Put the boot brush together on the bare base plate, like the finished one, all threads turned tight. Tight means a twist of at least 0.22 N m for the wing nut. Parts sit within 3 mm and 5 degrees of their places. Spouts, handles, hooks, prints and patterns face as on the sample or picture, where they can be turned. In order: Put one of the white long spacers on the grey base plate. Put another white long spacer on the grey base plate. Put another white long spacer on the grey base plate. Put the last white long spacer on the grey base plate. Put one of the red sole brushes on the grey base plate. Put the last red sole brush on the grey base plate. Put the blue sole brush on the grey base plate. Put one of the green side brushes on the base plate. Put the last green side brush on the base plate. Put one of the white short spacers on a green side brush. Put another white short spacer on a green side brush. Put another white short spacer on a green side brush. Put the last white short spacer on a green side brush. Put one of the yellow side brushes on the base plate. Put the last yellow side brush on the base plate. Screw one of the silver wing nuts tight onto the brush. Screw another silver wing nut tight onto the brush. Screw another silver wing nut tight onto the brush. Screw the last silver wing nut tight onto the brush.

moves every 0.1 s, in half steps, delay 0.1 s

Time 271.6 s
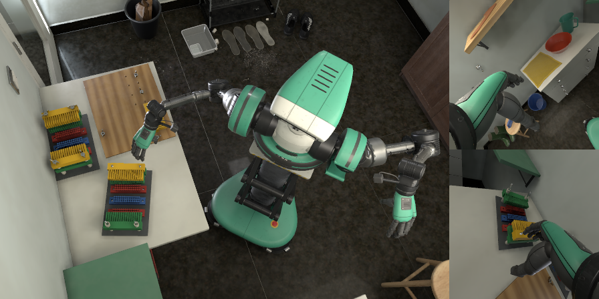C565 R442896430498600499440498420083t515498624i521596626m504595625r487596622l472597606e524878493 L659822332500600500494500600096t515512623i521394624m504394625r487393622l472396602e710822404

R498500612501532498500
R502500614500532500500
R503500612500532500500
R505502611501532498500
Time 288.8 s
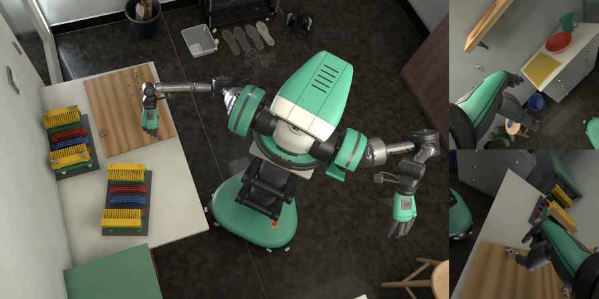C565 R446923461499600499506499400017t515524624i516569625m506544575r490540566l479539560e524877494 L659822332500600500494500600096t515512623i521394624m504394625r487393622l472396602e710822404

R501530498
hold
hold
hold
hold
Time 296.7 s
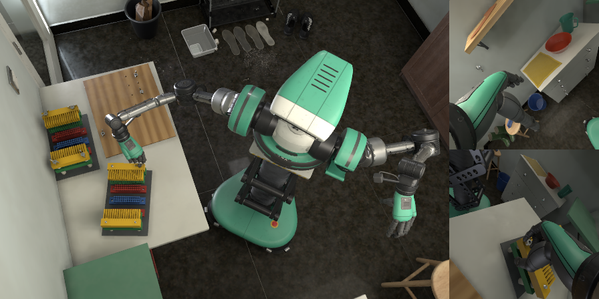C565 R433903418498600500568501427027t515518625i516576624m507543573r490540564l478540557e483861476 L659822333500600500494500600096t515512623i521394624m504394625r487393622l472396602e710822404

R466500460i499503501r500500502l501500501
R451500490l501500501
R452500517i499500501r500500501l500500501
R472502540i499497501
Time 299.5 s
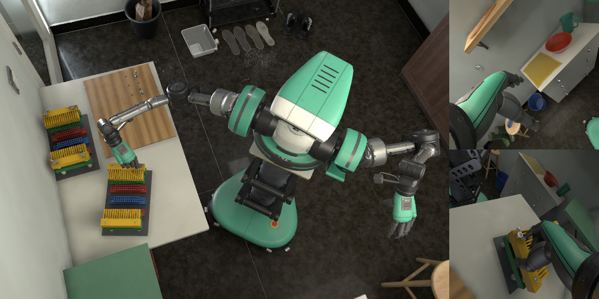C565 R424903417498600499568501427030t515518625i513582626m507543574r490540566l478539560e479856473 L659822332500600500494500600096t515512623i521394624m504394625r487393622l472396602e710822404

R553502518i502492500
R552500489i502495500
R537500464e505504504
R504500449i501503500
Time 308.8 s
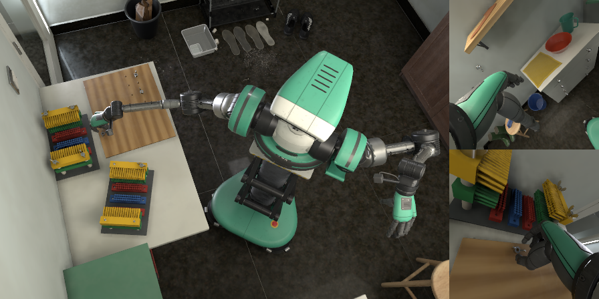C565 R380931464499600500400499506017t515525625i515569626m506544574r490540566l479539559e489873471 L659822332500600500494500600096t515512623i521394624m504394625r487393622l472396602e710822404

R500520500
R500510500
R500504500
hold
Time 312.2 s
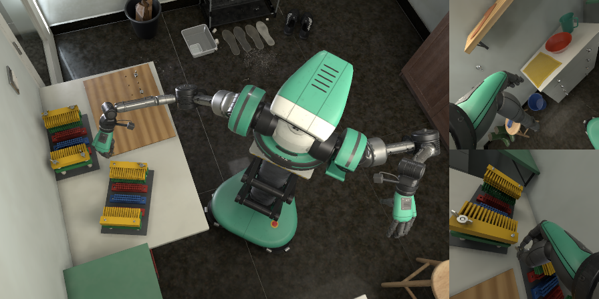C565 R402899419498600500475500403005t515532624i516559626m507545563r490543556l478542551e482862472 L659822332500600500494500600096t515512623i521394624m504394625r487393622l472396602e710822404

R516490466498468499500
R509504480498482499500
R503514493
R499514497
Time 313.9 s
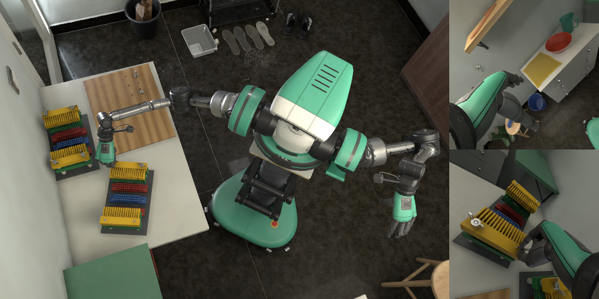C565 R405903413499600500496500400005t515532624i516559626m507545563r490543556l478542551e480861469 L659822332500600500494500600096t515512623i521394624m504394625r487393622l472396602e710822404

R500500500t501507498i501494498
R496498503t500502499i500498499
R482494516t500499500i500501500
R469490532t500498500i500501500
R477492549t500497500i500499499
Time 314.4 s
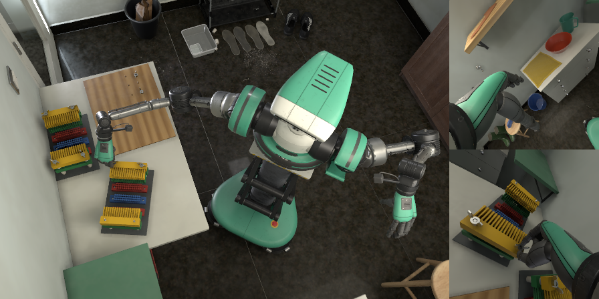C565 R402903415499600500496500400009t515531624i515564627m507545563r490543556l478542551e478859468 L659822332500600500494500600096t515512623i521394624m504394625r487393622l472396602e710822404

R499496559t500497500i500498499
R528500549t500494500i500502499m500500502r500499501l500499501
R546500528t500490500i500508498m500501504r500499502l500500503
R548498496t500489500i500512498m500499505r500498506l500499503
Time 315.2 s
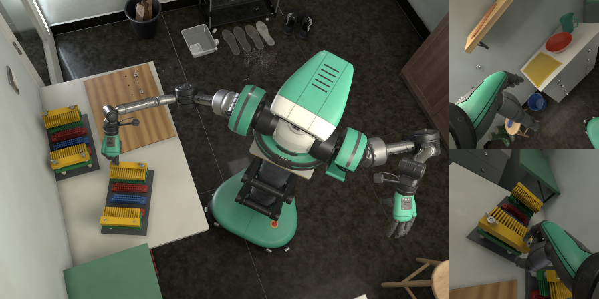C565 R409902417499600500496500400027t515519624i516577624m507543573r490541564l478539558e483863473 L659822332500600500494500600096t515512623i521394624m504394625r487393622l472396602e710822404

R448500498r500500502
R459500527i499502501m500500501r500500501
R479500545i499500501l501500501
R508500548i499497501
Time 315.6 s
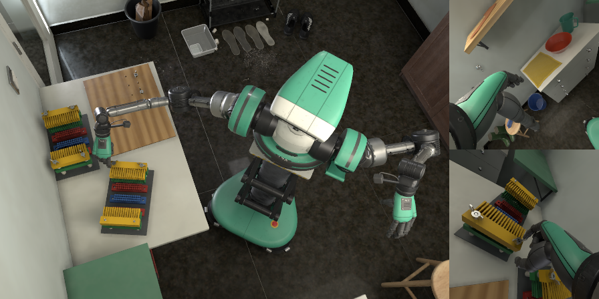C565 R401902420499600500496500400030t515519624i515583625m507543574r490540566l478539559e478859469 L659822332500600500494500600096t515512623i521394624m504394625r487393622l472396602e710822404

R532500540500500500500i499494500e530516540
R546500515i500491500
R550500488i503490500
R535500463i502493500
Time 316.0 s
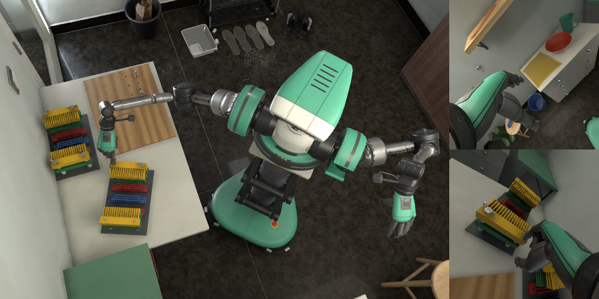C565 R407902424499600499496499400027t515519624i513577625m507543574r490540566l479539560e484863476 L658822333500600500494500600096t515512623i521394624m504394625r487393622l472396602e710822404

R513502449
R480502453i501500500
R456502471i500503500
R450502503i500505500
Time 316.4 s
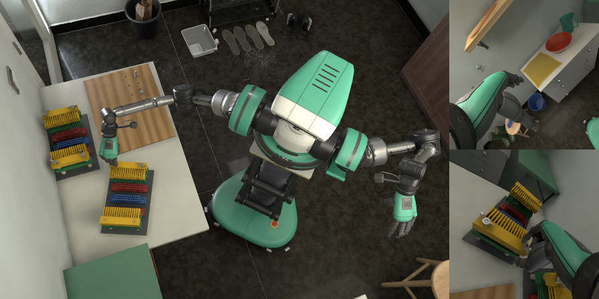C565 R406903416500600500497500400023t515519624i516569625m507543574r490540566l479539560e480861471 L659822332500600500494500600096t515512623i521394624m504394625r487393622l472396602e710822404

R459500531i499506501
R484500548i499504500
R512500550i499500500
R537502533
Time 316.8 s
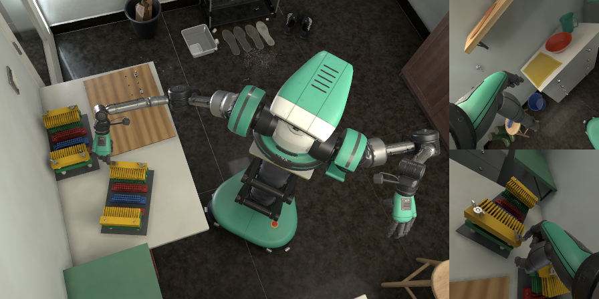C565 R402903423499600499496499400028t515519624i515581625m507543574r490540566l479539560e479859471 L659822332500600500494500600096t515512623i521394624m504394625r487393622l472396602e710822404

R550500510i500494500
R546500482i502493500e527520526
R530500459i502494500
R502500448i502497500
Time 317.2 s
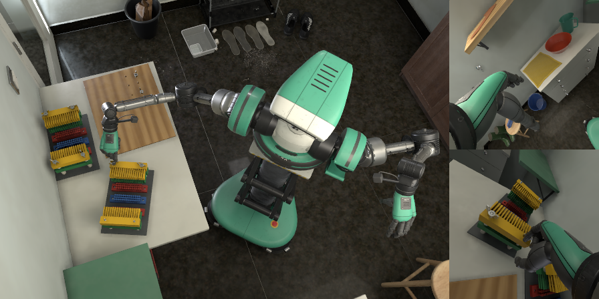C565 R410903421499600500496500400024t515519624i515571625m507543574r490540566l479539560e485863476 L659822333500600500494500600096t515512623i521394624m504394625r487393622l472396602e710822404

R474500452i501502500
R455502479
R449502509i500506501
R465500537i499506501
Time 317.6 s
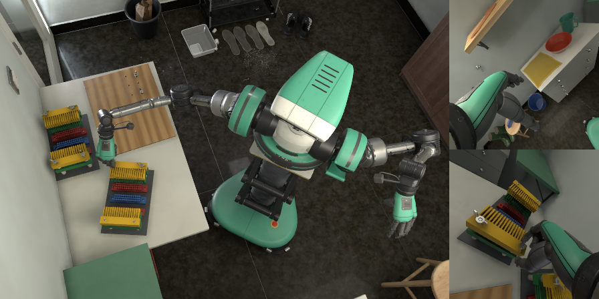C565 R403903417500600500497500400025t515519624i516574625m507543574r490540566l479539560e478859469 L659822332500600500494500600096t515512623i521394624m504394625r487393622l472396602e710822404

R490500550
R520500547i499499500
R540500532i499496499
R548500505i500493499
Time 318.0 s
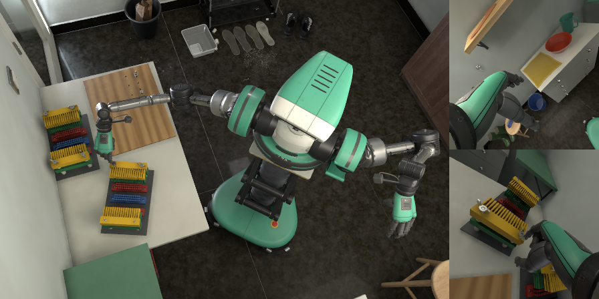C565 R404903425499600499496499400028t515519624i513581626m507543574r490540566l479539560e482860474 L659822332500600500494500600096t515512623i521394624m504394625r487393622l472396602e710822404

R547500476i502493500
R524500454i502494500e502502501
R498502448
R468502460i501502500
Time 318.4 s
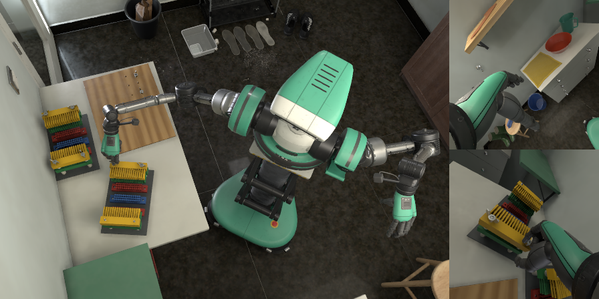C565 R409903418499600500496500400023t515519624i515570625m507543574r490540566l479539560e483862475 L659822333500600500494500600096t515512623i521394624m504394625r487393622l472396602e710822404

R455504479i500505501
R473506487
R501510485i499505501
R512508488i499503500
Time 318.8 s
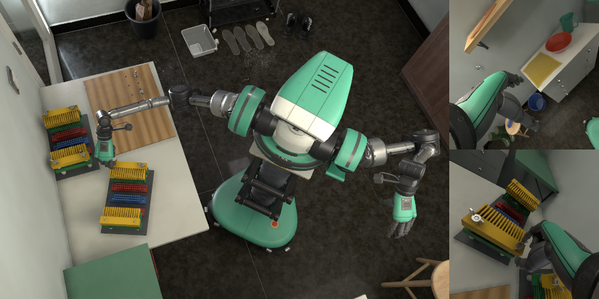C565 R404904414500600500497500400025t515519624i516575626m507543574r490540566l479539560e479859470 L659822332500600500494500600096t515512623i521394624m504394625r487393622l472396602e710822404

Ri499501500
hold
hold
Rt500503500i500496500
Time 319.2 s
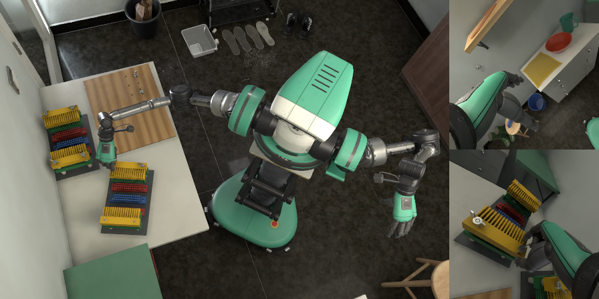C565 R405905413499600500496500400026t515519624i515576626m507543574r490540566l479539560e480860470 L659822332500600500494500600096t515512623i521394624m504394625r487393622l472396602e710822404

R498502499t500508500i500490500
Rt501504500i501494499
Rt502519495i503479494m500500498r500500498l500500498
Rt504535487i506465485m500500497r500500497
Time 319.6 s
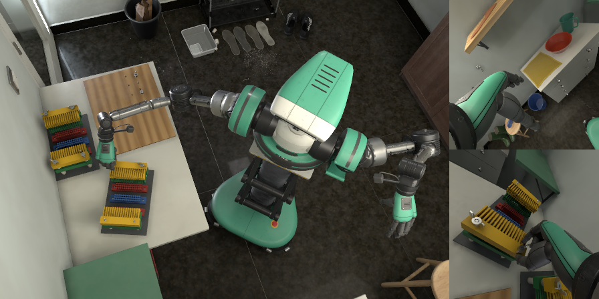C565 R405905413499600500496500400011t516528623i516565624m507543574r490540566l479539559e479860470 L659822332500600500494500600096t515512623i521394624m504394625r487393622l472396602e710822404

R500502500500506500500t505542479i507460478m500500497r500500497l501500497
R500500500502536501500t505536481m500500497r500500497
R502500501502570501500t504537480i507464479m500500497r500500497l501500498
R502500501500590500500t505537480m500500497r500500497l500500498
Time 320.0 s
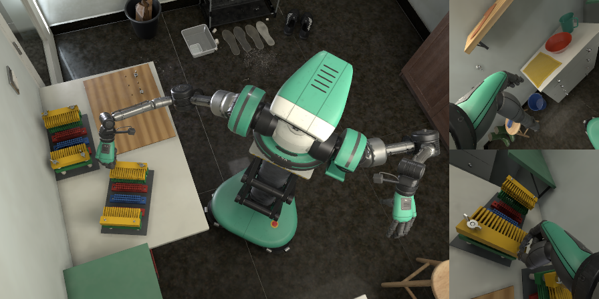C565 R405905413499600501473500404002t514535622i517560623m507544570r490540562l479539556e483863474 L659822332500600500494500600096t515512623i521394624m504394625r487393622l472396602e710822404

R499500502500594500500t507535481i506465480m500500497r500500497l500500498
R497500501499594502500t508529486i505470485m500500497l500500498
R497502501499592502500t509523490i504475489m500500497r500501497l500501498
R499502502500594500500t507518493i502481492m500500497l500501498
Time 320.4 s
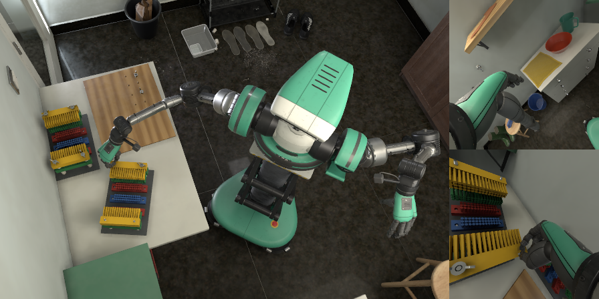C565 R405905413499600500420499441002t513535622i516560624m507544566r490540559l479540553e491868480 L659822332500600500494500600096t515512623i521394624m504394625r487393622l472396602e710822404

R499502502500594500500t506512496i502487495m500500497l500501498
R500502500500594500500t503506499i501492498m500501498r499501499
R500502500500594500500t502504499i501494498l500501499
R500502500501594498500t502505499r500501499
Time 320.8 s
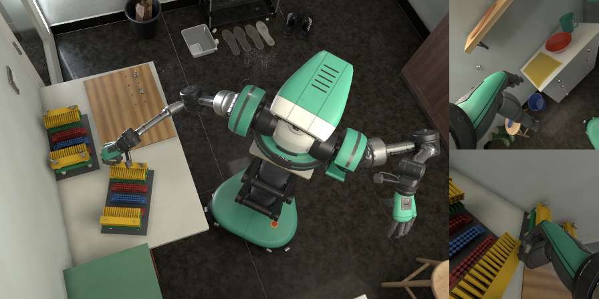C565 R405905413499600499400499503005t515533623i516561624m507544563r490541557l478541551e489871474 L659822332500600500494500600096t515512623i521394624m504394625r487393622l472396602e710822404

R499502502501594498500t503508498i502491497r500501499e466500440
R499502502501594498500t504515495i503485495
R502500501502588501500t505523491i504478491r500501500
R503500499502556501500t506525490i503478490
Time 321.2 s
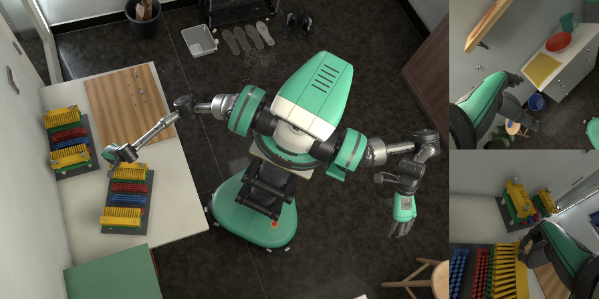C565 R405905414499600499423500563004t514533623i522559624m507545563r490542556l478542551e483872461 L659822332500600500494500600096t515512623i521394624m504394625r487393622l472396602e710822404

R499500497500522500500t506525489i498477488
Rt510534482i497469481
Rt511531485i502471484
R502500505500504500500t512524489i501477489
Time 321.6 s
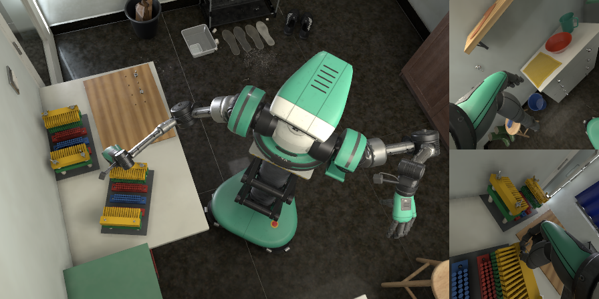C565 R404905413498600499429499571002t511535622i518558623m507545563r490543556l478542551e482872457 L659822332500600500494500600096t515512623i521394624m504394625r487393622l472396602e710822404

R504500506501530498500t512517494i500485494r500501499
R505500504501556498500t511511496i500492497
R505502503501562498500t508507498i500496499
R502502496500554500500t505504499i500499500e474472461
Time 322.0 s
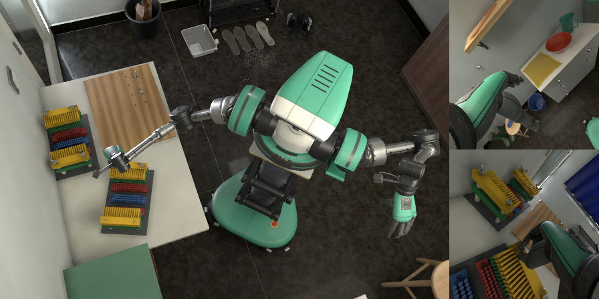C565 R405905414499600500454500589005t515532623i516560624m507545563r490544556l478542551e480872448 L659822332500600500494500600096t515512623i521394624m504394625r487393622l472396602e710822404

R500502496498548499500t504501500i500501500e454432494
R500502500498552499500i500499499r499499501e448410498
R503502504498560499500t503505499i501493498m500500501l500500501e456412481
R503502504500556500500t504514495i501485495r500499501e469434468
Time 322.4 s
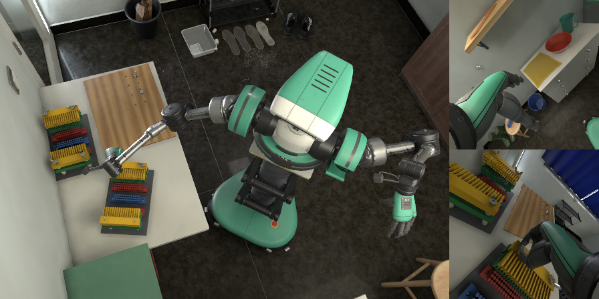C565 R405905414498600499489500599005t512533623i517561624m507545563r490543556l478542551e471856446 L659822333500600500494500600096t515512623i521394624m504394625r487393622l472396602e710822404

R502502501501534498500t507525489i503476489
Rt510528488i503476488
R504500500t511527490i503477490m500500499r500501499l501500499
Rt511525491i502478491
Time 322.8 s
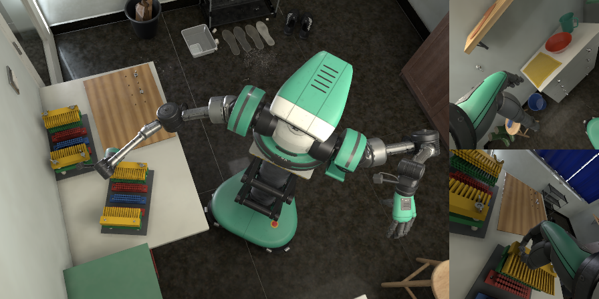C565 R405905414499600500504500600003t509534622i518558623m507545564r490543557l478542552e469852443 L659822332500600500494500600096t515512623i521394624m504394625r487393622l472396602e710822404

R503502499498508499500t511523492i501481492e498494495
R504502497498528499500t511519495i500486495e494480475
R504502497500546500500t511513497i499491497e493472455
R505502498500556500500t512509498i501496499e496476438
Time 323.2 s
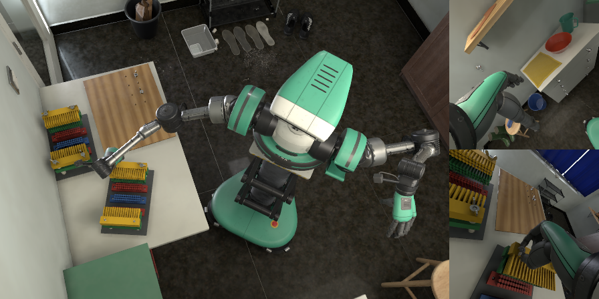C565 R404905415499600499521501598004t508532623i517558624m507544563r490543556l478542551e468849438 L659822332500600500494500600096t515512623i521394624m504394625r487393622l472396602e710822404

R505502498500550500500t511507499i499499500
R504502497501530498500t511505500i499500500
Rt510503500i498501500m500500502r500499501l500500501
Rt510502500i498502500m499500503r500499503l500499502
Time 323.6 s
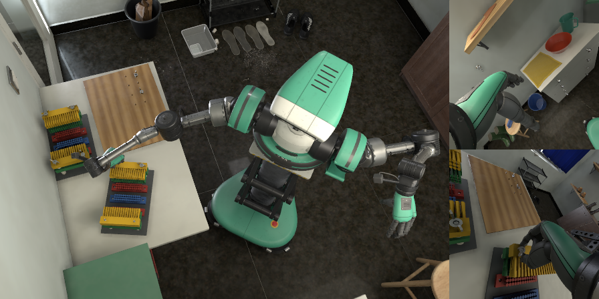C565 R405905415499600500543500590005t507532623i517558624m507544563r490543556l478542551e469846429 L659822332500600500494500600096t515512623i521394624m504394625r487393622l472396602e710822404

R504502497498500499500t508501500m499499504l501499503
Rt508501501m500499504r500499503l501499503
Ri498503501m500500504r500499503l501499503
R504502495500500500500t505500501i499502501m500500501r500499501l500500501
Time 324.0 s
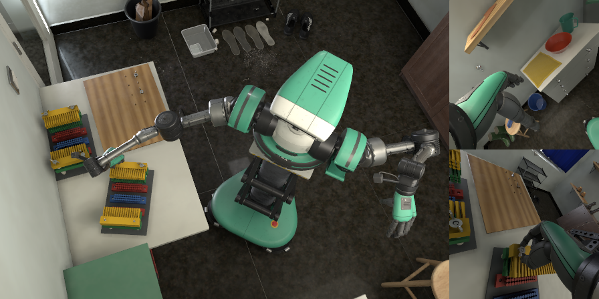C565 R405905415499600499543501590005t506531623i517558624m506543568r490541560l479540555e469846429 L659822332500600500494500600096t515512623i521394624m504394625r487393622l472396602e710822404

Rt501500500i500501500m500500498r500501499l500500499
Rt500499500m500500498r500500498
Rt501498500i500502500m500500498r500501498
Rt501498500i499503500
Rt501497500i499505501
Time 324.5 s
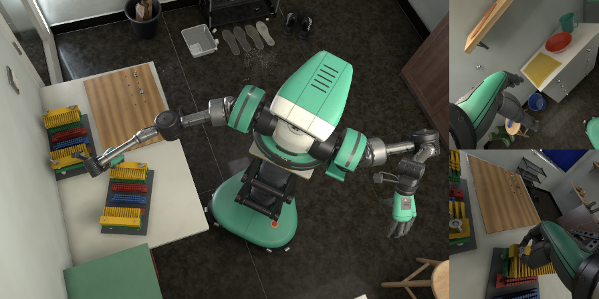C565 R405906415499600500544501590006t505530623i518558623m506544566r490542559l479540554e469847430 L659822332500600500494500600096t515512623i521394624m504394625r487393622l472396602e710822404

Rt505491500i499512501m500500502r500500502l500500501
Rt509487501i498519502m500501504r500500503l500499502
Rt511487501i497522501m500500506r499501503l501498503
Rt511491501i496518501m500500505r499500502l501499503
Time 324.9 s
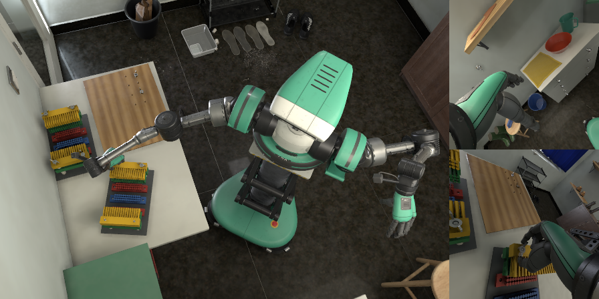C565 R405906414499600500544501590027t513518624i516575625m506544570r490542561l479539556e469847429 L659822332500600500494500600096t515512623i521394624m504394625r487393622l472396602e710822404

Rt508494500i499503500m500500504r500500502
Rt500502500i500495500m500500502r500500502
Rt497504500r500500502l500500501
Rt496505500r500499501l500500501
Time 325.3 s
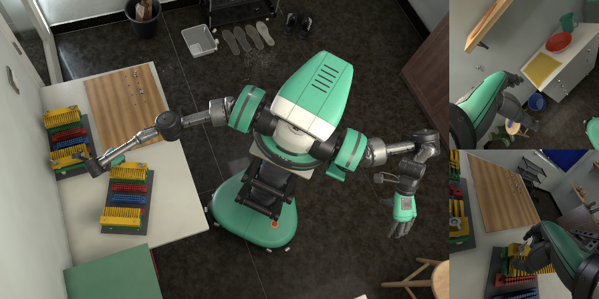C565 R405906414499600499543501590030t517515624i515577625m506544574r490542564l479539558e469847430 L659822332500600500494500600096t515512623i521394624m504394625r487393622l472396602e710822404

Rt497504500r500499501l500500501
Rt497504500
Rr500499501l500501501
hold
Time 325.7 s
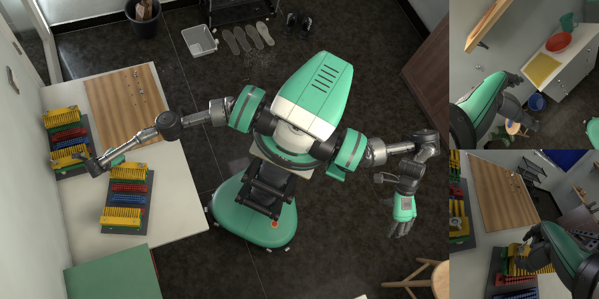C565 R405905414499600499543501590026t515518624i515576625m506544574r490541565l479539559e469847430 L659822332500600500494500600096t515512623i521394624m504394625r487393622l472396602e710822404

R500502500500490500500r500499501
R499502502500462500500t499502501e492498554
R499502502501438498500
R504502502501428498500
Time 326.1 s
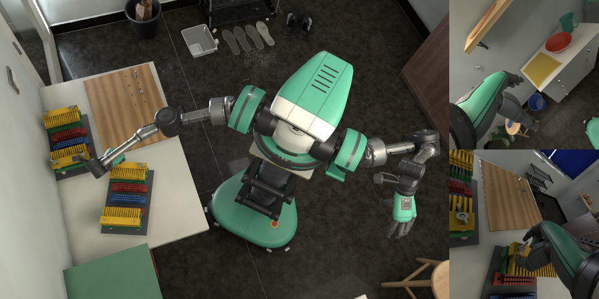C565 R405905415499600499522501598025t515520625i515576625m506544574r490540566l478539560e468846439 L659822332500600500494500600096t515512623i521394624m504394625r487393622l472396602e710822404

R504500500501438498500t499499500
R502492501501464498500
R498484499
R499478497t500499499
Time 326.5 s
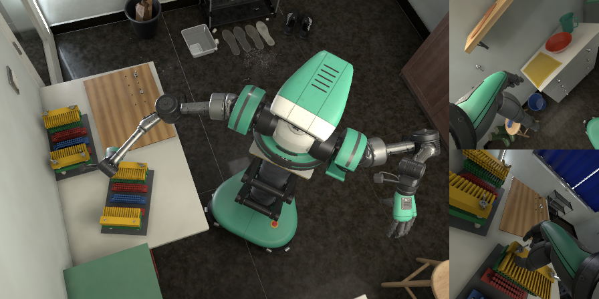C565 R405904415500600500493500600026t514519625i515576625m506544574r490540566l478539560e467844447 L659822332500600500494500600096t515512623i521394624m504394625r487393622l472396602e710822404

R501478498
R500478500t501499500
R499480502
hold
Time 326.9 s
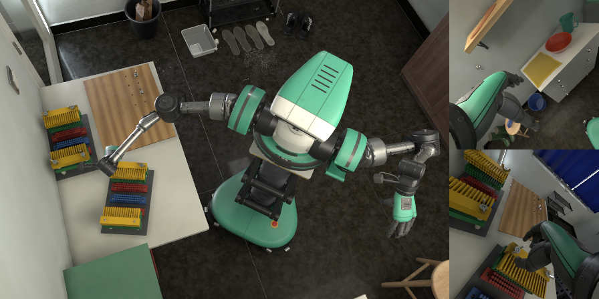C565 R405900414500600499493501600027t515518624i515576625m506544574r490540566l478539560e467843448 L659822332500600500494500600096t515512623i521394624m504394625r487393622l472396602e710822404

hold
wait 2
R499500497499500502500
R499500497499492502500
R499500497499456502500
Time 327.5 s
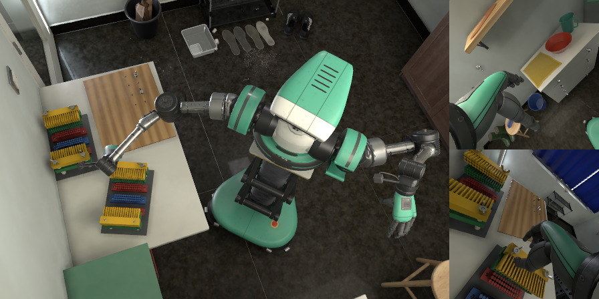C565 R405899414499600499493501600027t515518625i515576625m506544574r490540566l478539560e467842448 L659822332500600500494500600096t515512623i521394624m504394625r487393622l472396602e710822404

R497500501502416501500
R499498502502392501500
R502498501500386500500
R502498501500388500500
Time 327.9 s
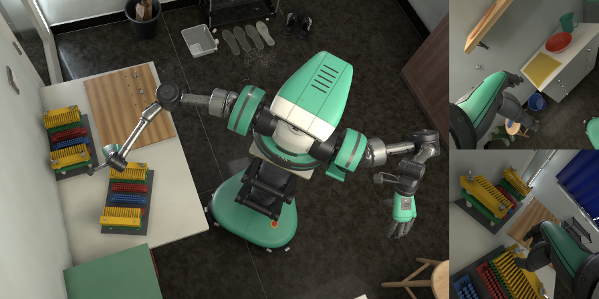C565 R405899414499600500438499579027t515518625i515576625m506544574r490540566l478539560e470832465 L659822332500600500494500600096t515512623i521394624m504394625r487393622l472396602e710822404

R500498500501388498500
R500498500499388497500e535430563
R500498500498390499500
R500498500497400501500
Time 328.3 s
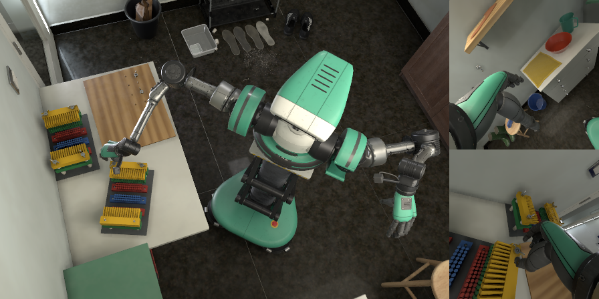C565 R405900414500600501401500511027t515518625i515576625m506544574r490540566l478539560e476818477 L659822332500600500494500600096t515512623i521394624m504394625r487393622l472396602e710822404

R499500502498410499500e520458518
R497500501498422499500e509462500
R494496499497434501500
R494496499499442502500
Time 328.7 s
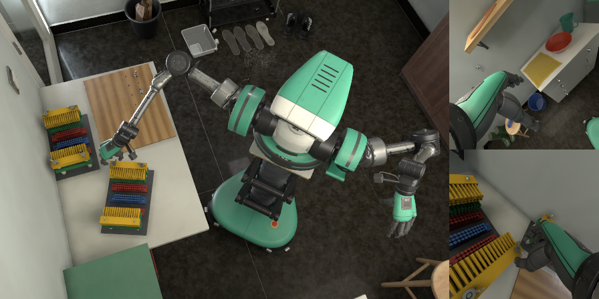C565 R406900414500600501413501451027t515518625i515576625m506544574r490540566l478539560e478811479 L659822332500600500494500600096t515512623i521394624m504394625r487393622l472396602e710822404

R496496500499446502500
R497498501500446500500
R499500502500438500500
R501500498500430500500
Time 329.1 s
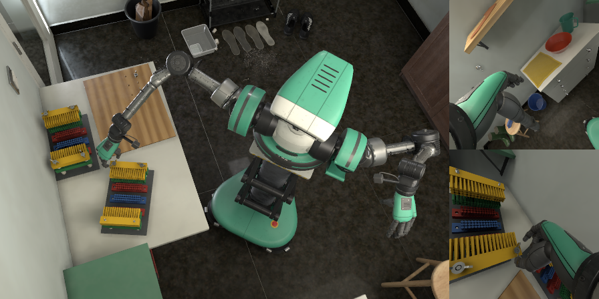C565 R405900414500600501438500422027t515518625i515576625m506544574r490540566l478539560e478818481 L659822332500600500494500600096t515512623i521394624m504394625r487393622l472396602e710822404

R499500497500424500500
R499500497500412500500
R501500498500398500500
R501498498500394500500
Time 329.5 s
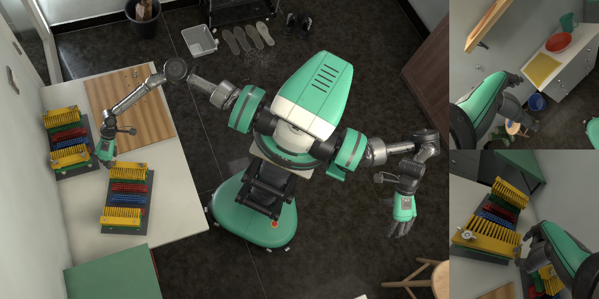C565 R405900414499600500491500400027t515518625i515576625m506544574r490540566l478539560e473827473 L659822332500600500494500600096t515512623i521394624m504394625r487393622l472396602e710822404

R499500497500396500500
R500508500503424499500
R504516500503464499500
R503522504
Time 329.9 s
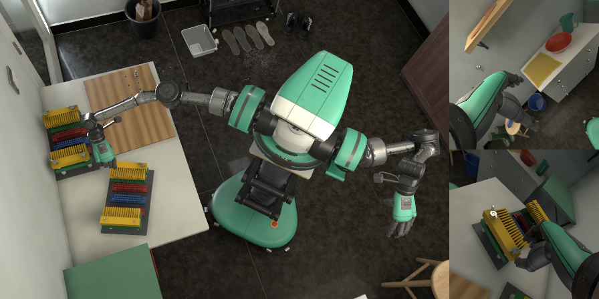C565 R405900414499600499550500413027t515518625i515576625m506544574r490540566l478539560e467836454 L659822332500600500494500600096t515512623i521394624m504394625r487393622l472396602e710822404

R501524503
R499522502500500500500
R500516500
R500510500
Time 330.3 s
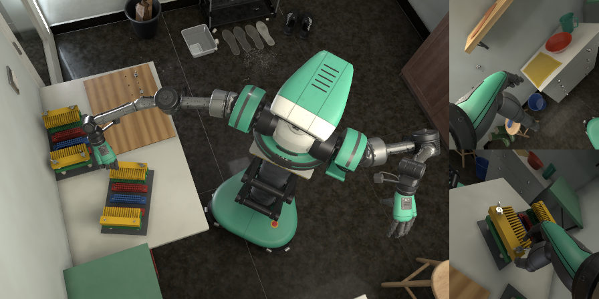C565 R405905414499600499551500414027t515518625i515576625m506544574r490540566l478539560e467838452 L659822333500600500494500600096t515512623i521394624m504394625r487393622l472396602e710822404

hold
hold
hold
hold
hold
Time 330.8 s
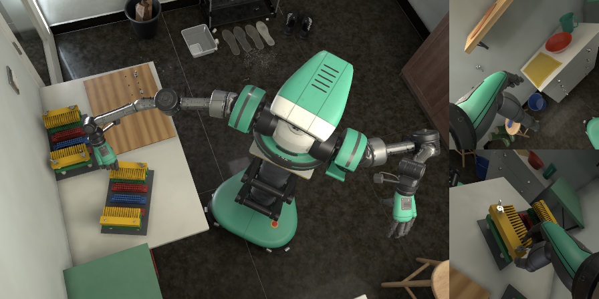C565 R405906414499600499551500414027t515518625i515576625m506544574r490540566l478539560e467839452 L659822332500600500494500600096t515512623i521394624m504394625r487393622l472396602e710822404

Rt500504500i500497501
R499500502501500498500t500509500i500492501
Rt500511500i500488500
R499502502t501512497i502487497m500500499r500500499l500500499
Rt503528490i505472490m500500497r500500497l500500497
